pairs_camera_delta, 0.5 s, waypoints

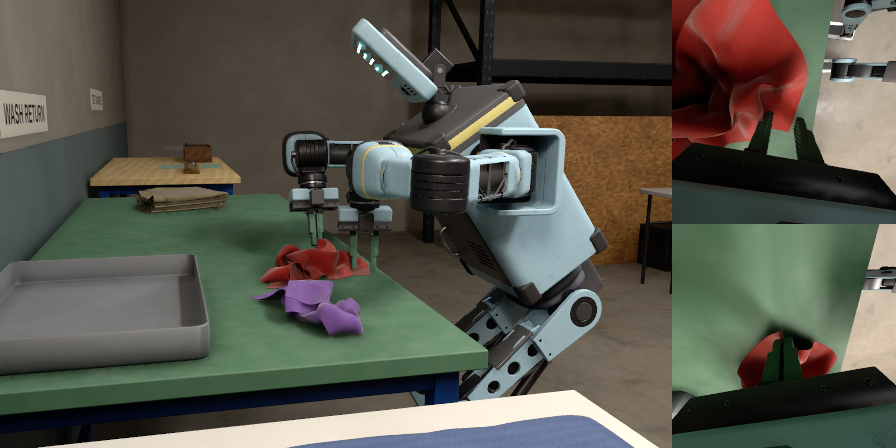R -46 39 1547, 7 99 -14, 97 -4 25, 3. L 59 83 1412, -1 98 17, 100 0 5, 30. Base. Camera 339, 1 -99 -17

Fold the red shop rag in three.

R: grip=-2 | L: position x=+0 y=+4 z=+1 rotation rx=-0.1 ry=+0.0 rz=+0.4 | base forward=+0 left=+0 turn_left=+0.0
